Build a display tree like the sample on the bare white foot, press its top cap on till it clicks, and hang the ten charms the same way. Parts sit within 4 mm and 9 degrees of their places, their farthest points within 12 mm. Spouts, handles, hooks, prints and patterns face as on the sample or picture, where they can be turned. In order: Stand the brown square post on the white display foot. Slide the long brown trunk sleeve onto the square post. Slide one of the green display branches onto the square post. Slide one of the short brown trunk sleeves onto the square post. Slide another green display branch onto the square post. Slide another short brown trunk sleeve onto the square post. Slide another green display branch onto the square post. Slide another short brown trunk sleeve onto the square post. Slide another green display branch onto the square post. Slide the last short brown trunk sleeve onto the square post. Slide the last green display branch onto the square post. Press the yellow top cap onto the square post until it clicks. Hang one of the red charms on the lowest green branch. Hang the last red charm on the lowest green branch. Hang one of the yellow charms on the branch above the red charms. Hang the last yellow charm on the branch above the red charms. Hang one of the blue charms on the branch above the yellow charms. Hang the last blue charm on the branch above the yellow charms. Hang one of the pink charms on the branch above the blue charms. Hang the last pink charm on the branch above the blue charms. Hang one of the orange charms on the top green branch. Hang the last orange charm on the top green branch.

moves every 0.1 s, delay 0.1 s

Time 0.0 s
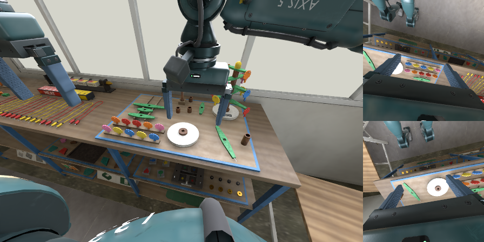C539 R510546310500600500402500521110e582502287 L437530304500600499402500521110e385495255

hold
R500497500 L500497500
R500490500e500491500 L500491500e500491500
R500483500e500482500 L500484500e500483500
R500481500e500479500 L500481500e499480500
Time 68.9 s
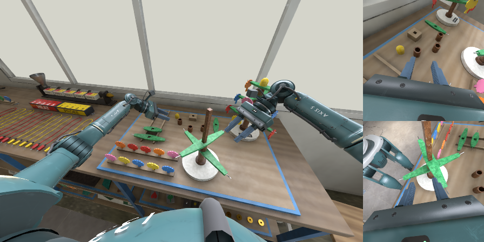C539 R551581329430568476468500595044e615556275 L487608390578559520525500403042e419577307

R553499493499517507500 L519517518499493502500
R553499493499517507500 L512513510
R554498493499517506500 L506507504
R554499493499516506500
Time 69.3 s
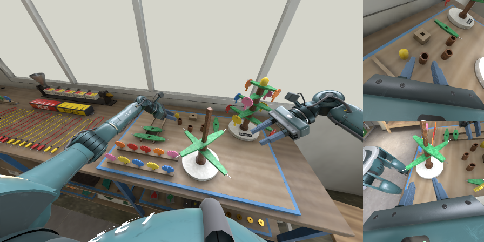C539 R574580326420560494492499600044e627556257 L494614397575561525532500405042e429576312

R549499494500515506500
R543499495500513506500
R532499496500510504500
R521500497500507502500
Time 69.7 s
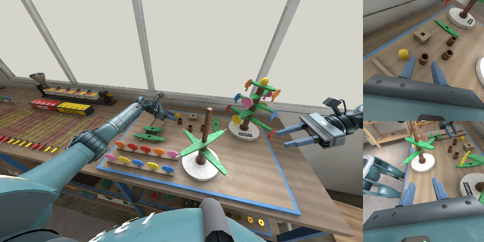C539 R593580324416553511513500599044e633555244 L494614397575561526532500405042e430576312

R510500499
hold
hold
hold
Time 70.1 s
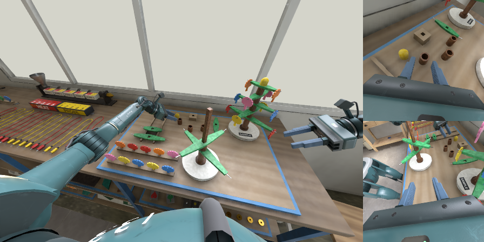C539 R597580323416552514517500599044e634554240 L494614397575561526532500405042e430576312

L504504500
L508508499
L512514500
L514517501
L516518503
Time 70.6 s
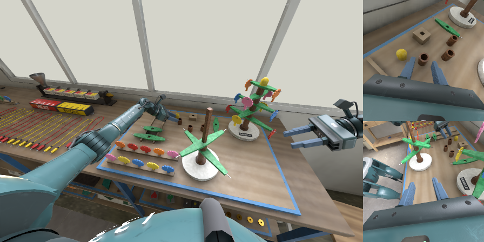C539 R597580323416552514517500599044e634554240 L497617397575561526532500405042e432577312

L514516504
L511513504
L507509503
L504505501
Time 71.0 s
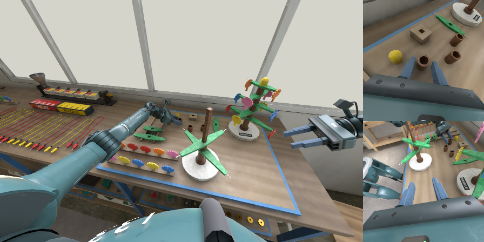C539 R597580323416552514517500599044e634554240 L503623399575561525532500405042e441577314

hold
hold
L499500500500500501460
L499500500500500501460
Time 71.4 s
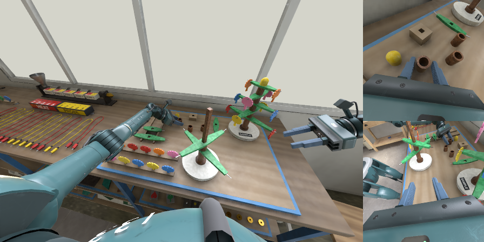C539 R597580323416552514517500599044e634554240 L504625399575561526532500405042e442577314

L500499500500500500460
L500500500
hold
hold
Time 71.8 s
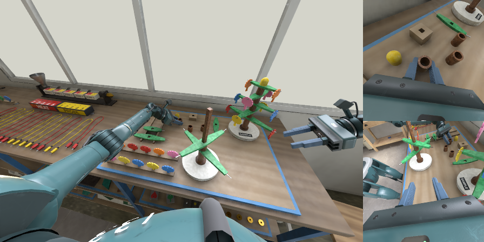C539 R597580323416552514517500599044e634554240 L504625399574562526532500405029e442577314

hold
hold
L500492500
L501483499
L502472496500499500500
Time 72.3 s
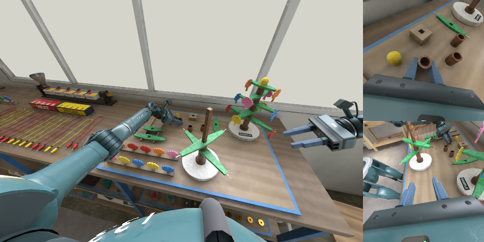C539 R597580323416552514517500599044e634554240 L504623399574562526533500405029e441576314

L506464491500498500500
L510459483500498500500
L515458475500497500500e475501494
L518458470499496500500e478500494
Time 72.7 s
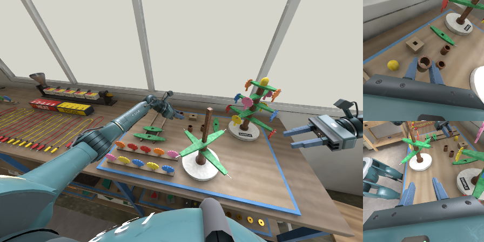C539 R597580323416552514517500599044e634554240 L507608394574562528535500406029e432576313

L519458469499496500500
L519459469500496500500
L518459468500496500500
L518459467500497500500
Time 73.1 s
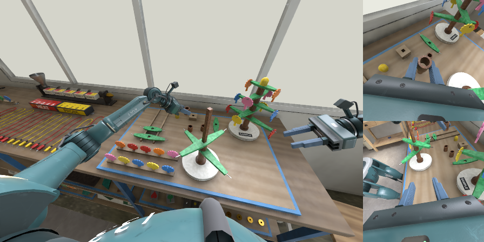C539 R597580323416552514517500599044e634554240 L514591381572562532541500409029e424575311

L518460467500497500500
L518461467500497500500
L518461466499496500500
L518461465499497499500
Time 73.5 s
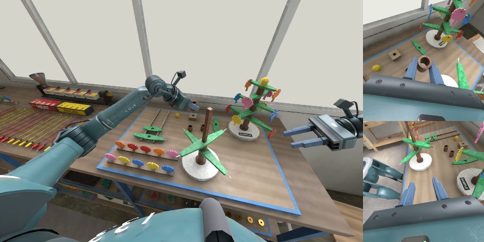C539 R597580323416552514517500599044e634554240 L521574367570562536545501411029e423570313

L517462465500497499500
L516462465500497500500
L517463464500497500500
L517464463500497500500
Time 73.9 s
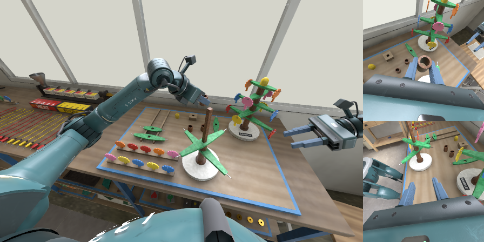C539 R597580323416552514517500599044e634554240 L528558352568562539549500413029e427565317

L516467464500497500500
L513472468499497500500
L508480474
L501490481500499500500e509497502
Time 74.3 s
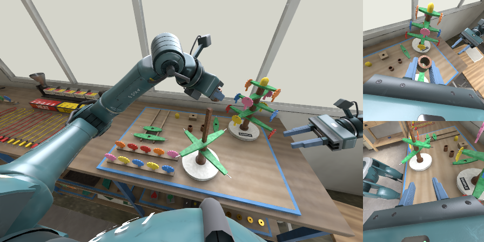C539 R597580323416552514517500599044e634554240 L534546338566562542553500415029e436557321

L495498487e500502500
L495502493
L498501498
hold
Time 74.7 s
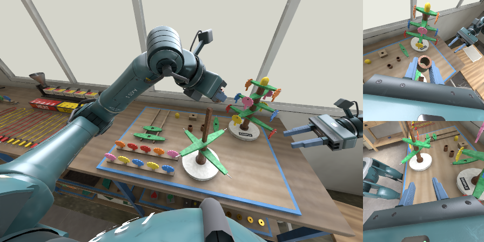C539 R597579323416552514517500599044e634554240 L533544333566562543554500416029e438555322

hold
hold
L494501495
L489502490
L486504488
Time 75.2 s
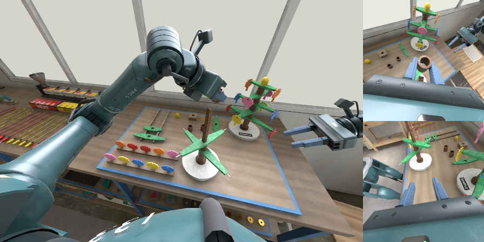C539 R597579323416552514517500599044e634554240 L532544333566562542554500416029e437555321

L488507490
L493510494
L498512498
L500512500
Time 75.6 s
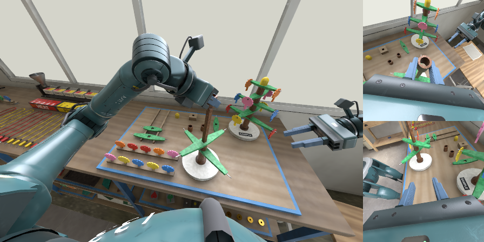C539 R597579323416552514517500599044e634554240 L528547329566562542554500416029e433558320

L500513500
L500521500
L501530501
L501540501
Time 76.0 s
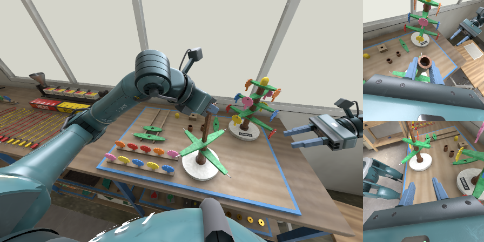C539 R597579323416552514517500599044e634554240 L528553329566562542554500416029e431562319

L500546500
L499550500
L500549501
L500541501500499500500
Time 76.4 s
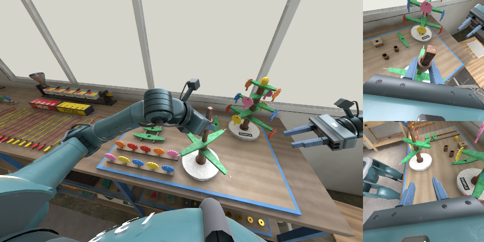C539 R597579323416552514517500599044e634554240 L528571329567562542554500416029e425573312

L500532500
L500521500
L500513500
L500506500
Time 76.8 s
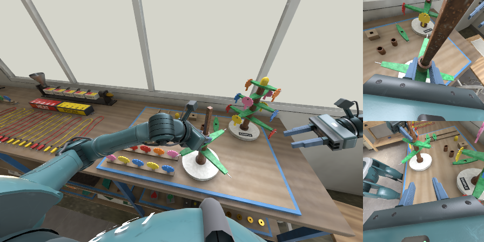C539 R597579323416552514517500599044e634554240 L528585328566561543554500416029e422580307

hold
hold
L500504501500500501513
hold
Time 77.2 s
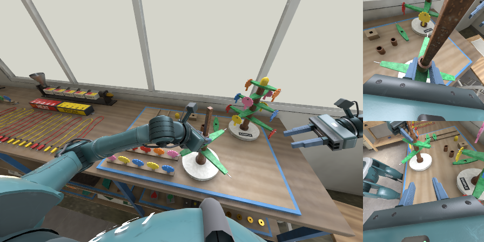C539 R597579323416552514517500599044e634554241 L528586328567561543554500416029e422581306

L500500501500500500500
hold
L499498499
L495495496
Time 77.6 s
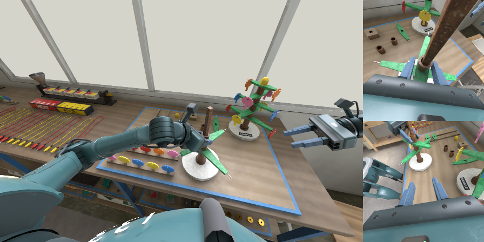C539 R597579323416552514517500599044e634554240 L528587329566562543554500416042e422581306

L489490493
L481485490500501500500
L475482490499502500500
L470488497499504502500
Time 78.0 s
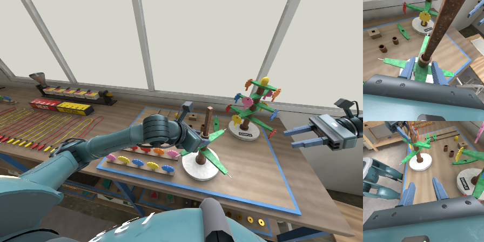C539 R597579323416552514517500599044e634554240 L523583326567561542554500416042e418579306

L467497507498506504500
L463507517497509505500
L459513525497512506500e459473480
L457516529497513506500
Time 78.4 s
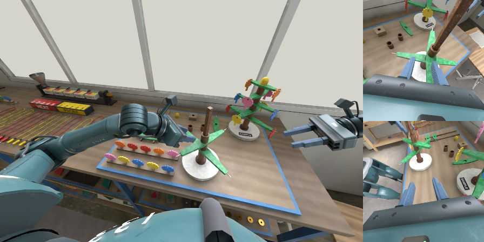C539 R597579323416552514517500599044e634554240 L510581328567566535547500411042e403571301

L456516531498512506500
L457517530498512506500
L457518530498513505500
L458520530499514504500
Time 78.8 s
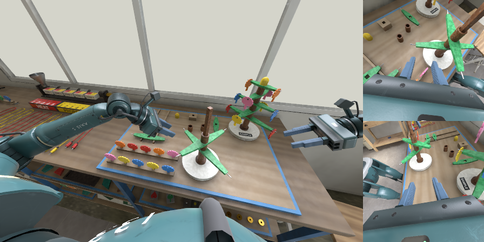C539 R597579323416552514517500599044e634554240 L492588341566572521531500405042e391563293

L459522529500515503503
L460525527500516502500
L461527526500517501500
L462530525500517500500
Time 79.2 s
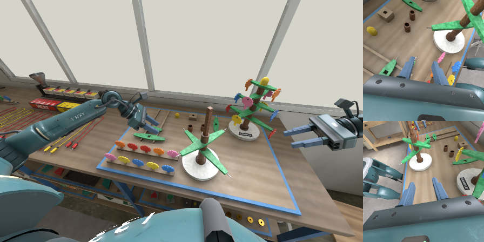C539 R597579323416552514517500599044e634554240 L474597353565576507511500401045e390563292

L464531524501517499500
L468530520501516499500
L475528516501514499500
L486523509500509500500
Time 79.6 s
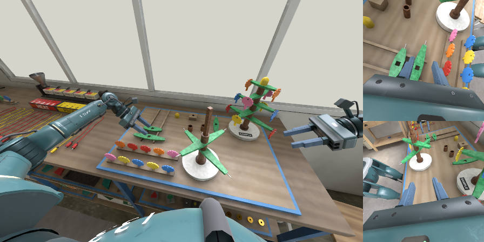C539 R597579323416552514517500599044e634554240 L460609363566575491487500401045e397567298

L496518504500504500500
L500510501
hold
hold
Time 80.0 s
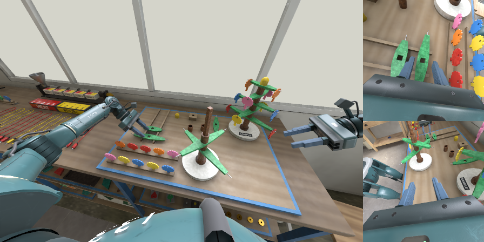C539 R597579323416552514517500599044e634554240 L456617365566574485478500402045e402569301

hold
hold
L502505500500500501500
L503510499
L506515498
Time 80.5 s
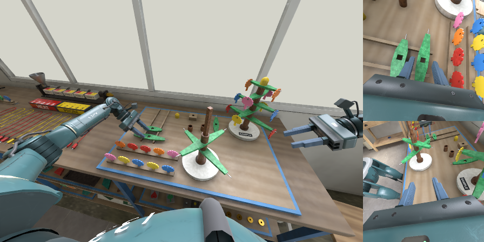C539 R597579323416552514517500599044e634554240 L457618365565575485478500402045e402569301

L507516498500501500500
L507514499
L505510499
hold
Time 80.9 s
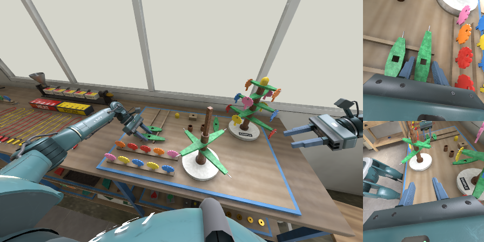C539 R597579323416552514517500599044e634554240 L459624365565575485477500403045e404572301

hold
hold
L500500501500499500460
L500500501500500500460
L500500500500500500460
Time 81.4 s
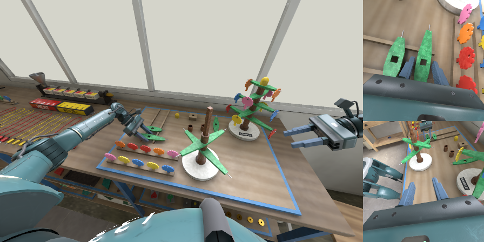C539 R597579323416552514517500599044e634554240 L460625365565575485478500403041e405572301

hold
hold
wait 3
L500493500
L501484500
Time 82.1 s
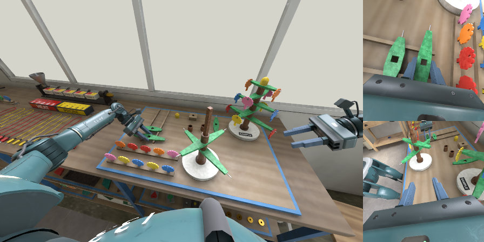C539 R597579323416552514517500599044e634554240 L460625365565575485478500403034e405572301

L504472499500502500500
L509463498500503500500
L517457497500505500500
L524454497500508500500
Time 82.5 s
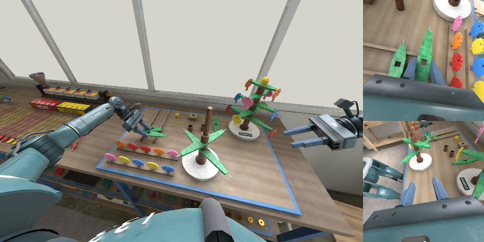C539 R597579323416552514517500599044e634554240 L461615364564575484476500403034e403569302

L528453496500509500500
L529454496500509500500
L529455495500509500500
L530456496500510500500
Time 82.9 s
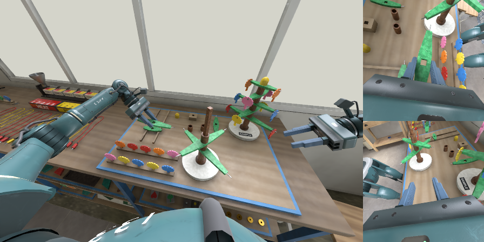C539 R597579323416552514517500599044e634554240 L472596363562575477465500406034e407563308

L531456496500510500500
L531457497500510500500
L532458497500510500500
L534459497500510500500
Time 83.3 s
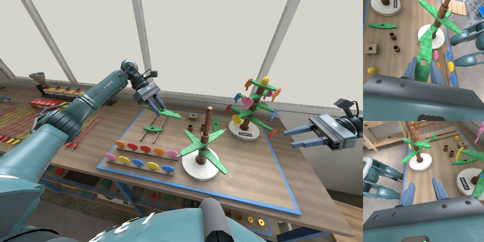C539 R597579323416552514517500599044e634554240 L484577361558575469452500412034e417556316

L536460495500510500500e535471516
L538462494501511500500e536468513
L539464490501511500500e536466511
Re500500501 L540468486500511500500e536469506
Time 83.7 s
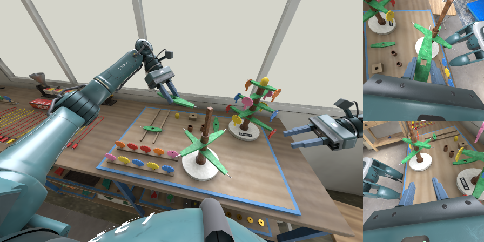C539 R597579323416552514517500599044e634554240 L499561360552576461440500420034e432545322

L540472481499511499500
L541476477499511498500
L539482476499511498500
L536487477499511499500e532483499
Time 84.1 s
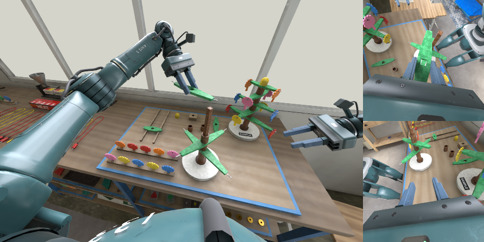C539 R597579323416552514517500599044e634554240 L516549352546575452428500431034e447535324

L528495482499511500500
L519500486500510500500
L510504488500507499500
L503504488
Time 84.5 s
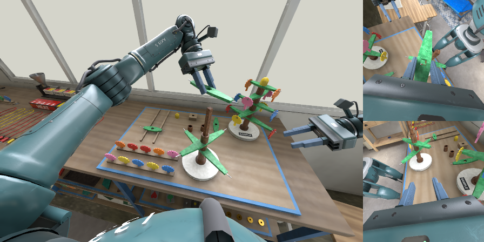C539 R597579323416552514517500599044e634554240 L528546344538574445418500443034e459530323

L500503492500501500500
hold
hold
L500500500
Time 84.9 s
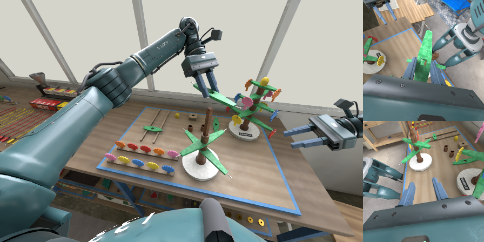C539 R597579323416552514517500599044e634554240 L529547341536574444416500446034e458532323

hold
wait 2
L498500493
L497500486
L495500480500501500500
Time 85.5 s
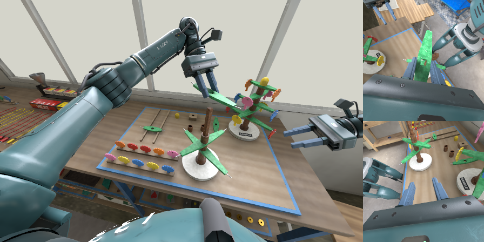C539 R597580323416552514517500599044e634554240 L529547340536574444416500446034e456532323

L495500478
L495502478
L495504480500500500500
L497508488
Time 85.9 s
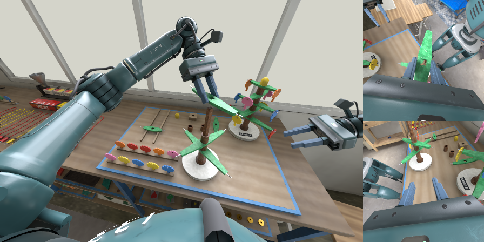C539 R597579323416552514517500599044e634554240 L527548331536574444416500446034e449536324

L499512496
L500511500
L500508500
L500504500
